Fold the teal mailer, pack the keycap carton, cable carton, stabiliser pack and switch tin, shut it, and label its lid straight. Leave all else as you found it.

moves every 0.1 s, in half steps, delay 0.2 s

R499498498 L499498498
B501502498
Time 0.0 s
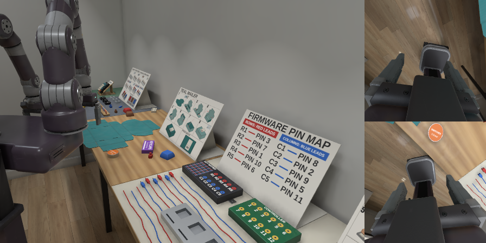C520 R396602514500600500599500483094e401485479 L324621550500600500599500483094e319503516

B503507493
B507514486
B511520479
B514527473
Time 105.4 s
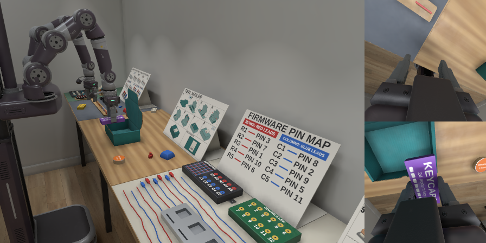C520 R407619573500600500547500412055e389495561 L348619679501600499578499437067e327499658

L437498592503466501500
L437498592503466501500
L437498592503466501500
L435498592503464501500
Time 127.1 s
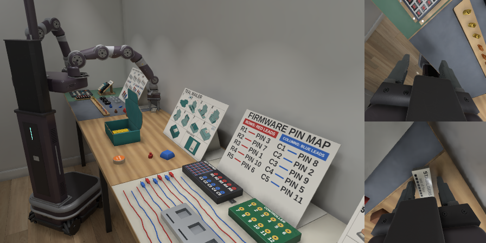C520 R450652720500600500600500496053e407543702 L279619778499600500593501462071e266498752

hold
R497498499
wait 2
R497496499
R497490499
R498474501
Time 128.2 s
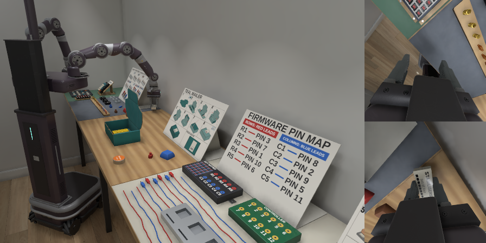C520 R450639720500600501600500496035e405532701 L279619778499600500593501462071e266498752

R442414515501506502500
R416442525501510502500
R396470529499510503500
R388488530499510503500
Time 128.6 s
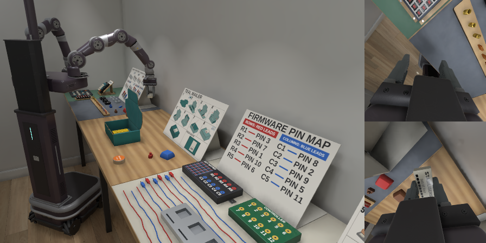C520 R439621723501600500600499491035e396513702 L279619778499600500593501462071e266499752

R386496530501512502500
R386496530501512502500
R384496531501512502500
R384498531501512502500
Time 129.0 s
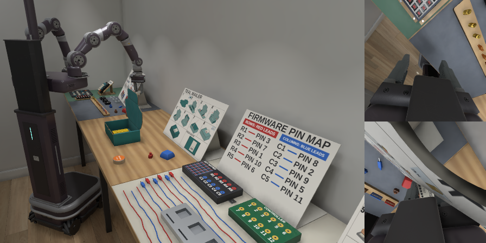C520 R415620730501600500599499483035e384503708 L279619778499600500593501462071e267498752

R384498531501512502500e448478535 Le499500498
R498498501500500500500
R499496503
hold
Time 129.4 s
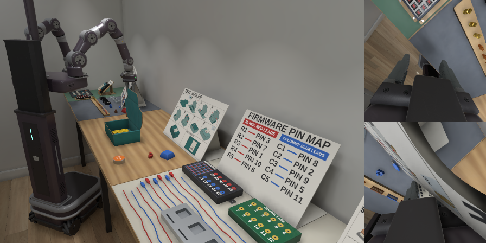C520 R405619733504600500598496479036e378500711 L279619778499600500593501462071e266499751

hold
hold
R503498478501500504500
R505498456500500506500
R491498438500502506500
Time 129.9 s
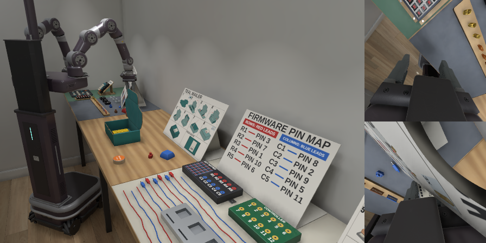C520 R405619733504600500598496479036e379500710 L279619778499600500593501462071e266499751

R465498431499504504500
R437498449499506503500
R418498474498508501500
R413498503500510500500
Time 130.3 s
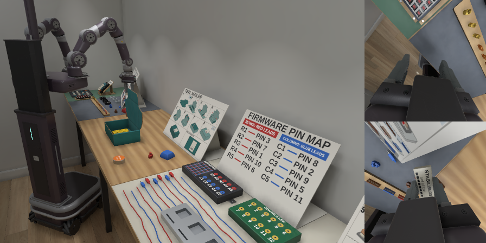C520 R401619720500600501597500477036e378497704 L279619778499600500593501462071e266499751

R414498526501508502500
R420498547501506502500
R427498559501506502500
R430496564501506502500
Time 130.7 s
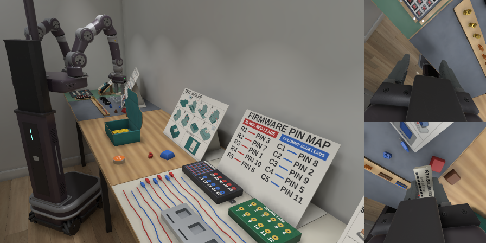C520 R383619722500600500596500471036e369495710 L279619778499600500593501462071e266499751

R431496566501506502500
R431496566503506501500
R432498564503506501500
R444498554501506502500
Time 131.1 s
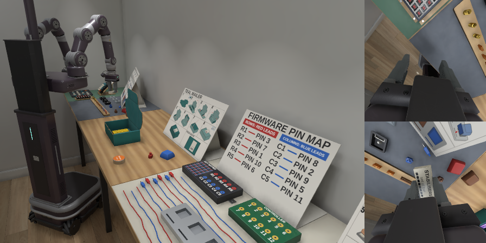C520 R368619735500600499594500466036e357495719 L279619778499600500593501462071e266499751

R460496538
R479498519
R494498506
hold
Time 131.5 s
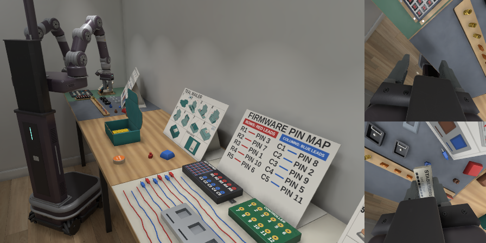C520 R358619745499600499593500463036e351496723 L279619778500600500593500462071e266499751

R500498500502500499500
hold
hold
hold
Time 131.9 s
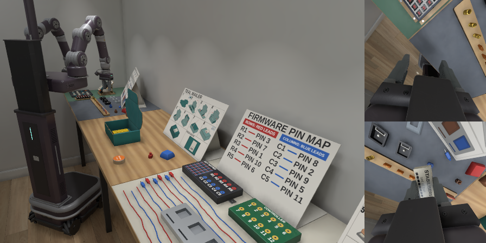C520 R357619746499600500593501463036e350496723 L279619778500600500593500462071e266499751

hold
R501498497
hold
R501500497
hold
R499498498
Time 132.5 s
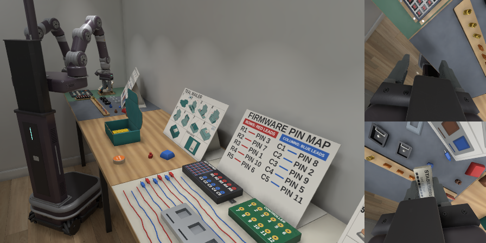C520 R358619746499600500593501463036e351496723 L279619778500600500593500462071e266499751

hold
B500500497
B501501491
B501503481
B502505471
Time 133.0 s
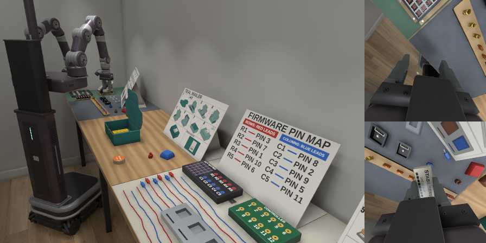C520 R358619745499600500592501462036e351496722 L280619778500600500592500461071e267499752

B503506462
B503507454
B504509446
B505510439
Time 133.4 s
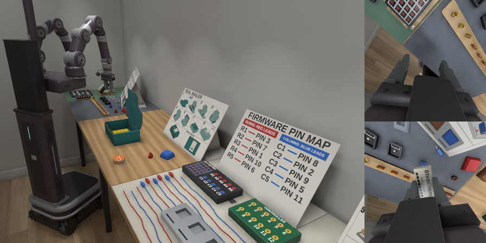C520 R364619738499600500588501452036e354496717 L289619780500600500587500451071e274499755

B505511433
B505511428
B506512424
B506513422
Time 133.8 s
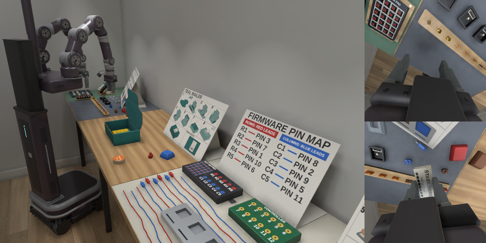C520 R371619725499600501576501435036e357496706 L307619781500600500576500435071e286499759

B506513421
B506512420
B506512422
B506512424
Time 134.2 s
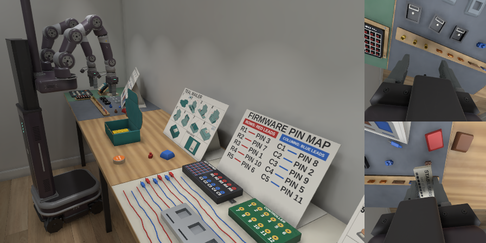C520 R377619707500600501558501419036e359496692 L327619777500600500558500418071e303499761

B506512428
B506511433
B505510438
B504508445
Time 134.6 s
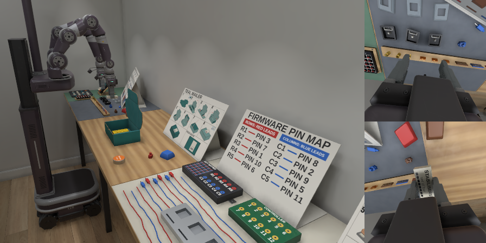C520 R378619691500600501539501408036e357496680 L345619769500600500539501408071e317499759

B503507453
B503506462
B502505471
B501503480
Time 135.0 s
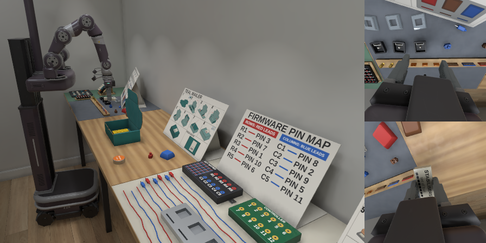C520 R377619679500600501525501403036e354496671 L356619762500600501524501403071e327499756

B501502490
hold
hold
hold
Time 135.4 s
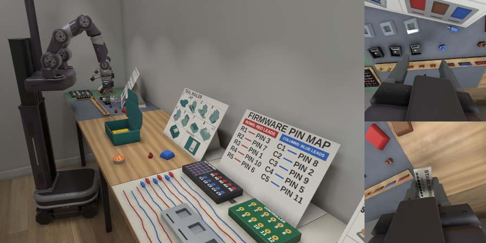C520 R376619676500600501521501402036e353496670 L358619760500600500521500402071e329499755

L499500498500500500484
L510510493
L523522486500500500468
L535534478
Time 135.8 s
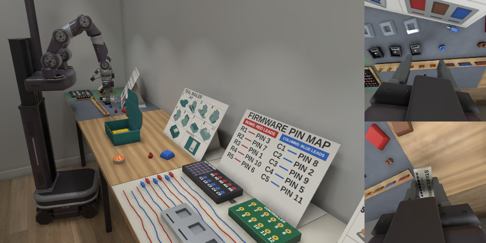C520 R376619677500600501522501402036e353496670 L359620759500600500521500402055e331500755

L546542473499498498480
L550544471
L550544471499498498493
L552544473
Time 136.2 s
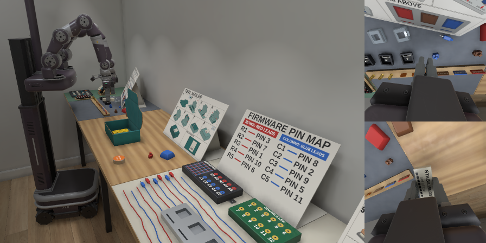C520 R376619677500600501522501402036e353496670 L369629754500600500522500402008e339509752

L553540475
L544530480
L536522486
L532510496499496498500
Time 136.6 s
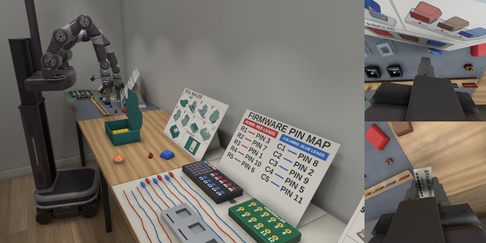C520 R376619676500600501522501402036e353496670 L380638749499600500522500403000e347520749

L534502502499492498500
L535498505499492498500
L535498505500492500500
L537498505500492500500
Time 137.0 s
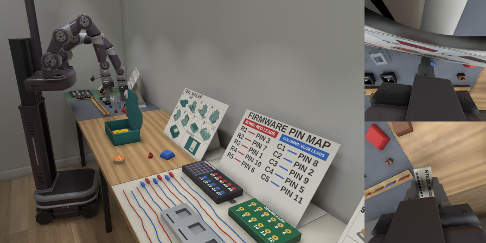C520 R376619676500600501522501402036e353496670 L388639748500600500526500404000e350524749

L537500505499492498500
L535500505499492498500
L536500507502492499500
L536500507502492499500
